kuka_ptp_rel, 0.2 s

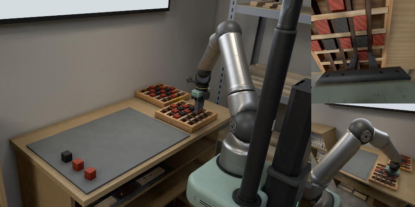R joints 38 41 -3 97 3 43 -43, 461 -351 851, 0 0 -100, 2 -100 0, 30. Torso joints 498. Camera -338 930 1530, 60 -69 -40, -74 -67 6

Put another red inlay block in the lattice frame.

GRIP(39.7)
